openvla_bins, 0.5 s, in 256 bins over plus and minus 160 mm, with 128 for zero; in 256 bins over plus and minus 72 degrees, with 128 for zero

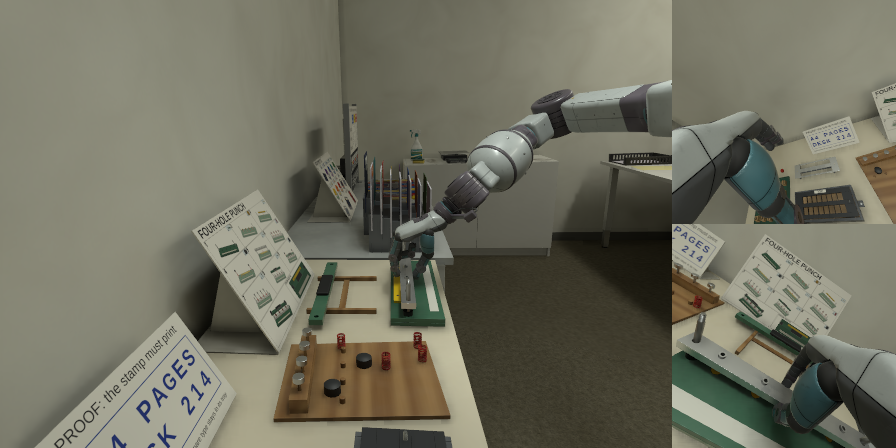R 187 124 1110, -10 96 26, -99 -13 9, 12, tips 22 37 153, 23 84 154, 9 55 79. L 105 -217 358, 5 96 26, 98 -9 18, 119, tips 22 14 152, 30 -130 154, 6 -130 154. Camera 479, -4 -96 -26

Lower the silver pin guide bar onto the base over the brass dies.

128 136 130 128 128 128 0 128 128 128 128 128 128 128 128 128 128 128 128 128 128 128 255 128 128 128 128 128 128 128 128 128
